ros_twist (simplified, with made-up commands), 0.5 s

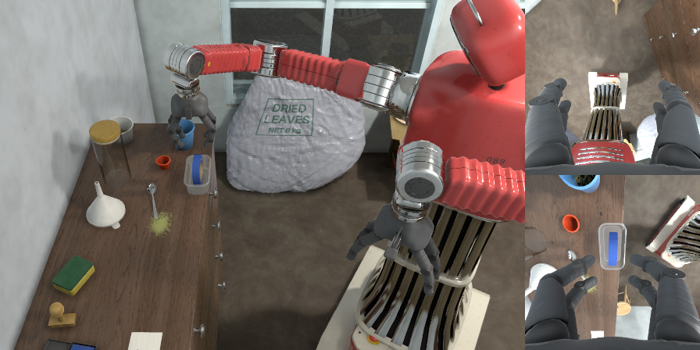R 302 -650 163, 0 0 -100, -54 84 0, 48, tips 19 -32 147, 18 32 147, -18 32 147, -18 -32 147. L 505 -44 265, 0 0 -100, 0 -100 0, 126, tips 18 74 147, 18 -74 147, -18 -74 147, -18 74 147. Camera 1113 30 1040, -62 -36 -70, -50 87 0

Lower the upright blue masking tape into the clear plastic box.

finished: true
